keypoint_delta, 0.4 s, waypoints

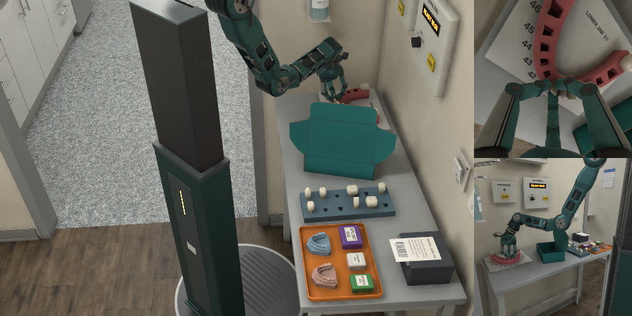R 288 1064 1626, 21 98 -1, 19 -5 -98, 9, tips 0 -12 151, 11 6 152, -12 7 152. Base. Camera 1135, -5 63 77, 100 7 0

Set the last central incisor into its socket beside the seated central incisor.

R500515500502499491498500509t500514492i481488487m519489487 B500500500
